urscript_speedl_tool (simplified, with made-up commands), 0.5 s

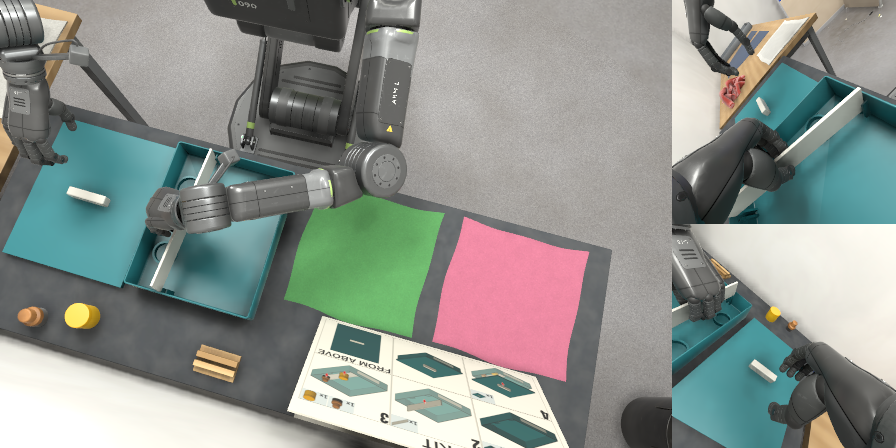R -489 832 372, 0 100 0, -22 0 -98, 47, tips 14 16 124, 21 78 125, 4 78 125, -12 79 122, -27 81 109. L -289 923 252, -2 100 -9, 91 -2 -41, 7, tips 15 -35 125, 21 -59 125, 4 -56 125, -12 -56 122, -28 -56 110. Base. Camera 982, 0 97 25, 100 0 0

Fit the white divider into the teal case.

right: speedl(in_tool([0.000, 0.000, 0.000, 0.00, 0.00, 0.00]), a=5)
right: rq_move(129)
right: set_thumb([0.000, 0.000, 0.000])
right: set_index([0.000, 0.000, 0.000])
right: set_middle([0.000, 0.000, 0.000])
right: set_ring([0.000, 0.000, 0.000])
right: set_little([0.000, 0.000, 0.000])
left: speedl(in_tool([0.000, 0.000, 0.000, 0.00, 0.00, 0.00]), a=5)
left: rq_move(249)
left: set_thumb([0.000, 0.000, 0.000])
left: set_index([0.000, 0.013, 0.000])
left: set_middle([0.000, 0.006, 0.000])
left: set_ring([0.000, 0.006, 0.000])
left: set_little([0.000, 0.003, 0.000])
set_base([0.000, 0.000, 0.000])
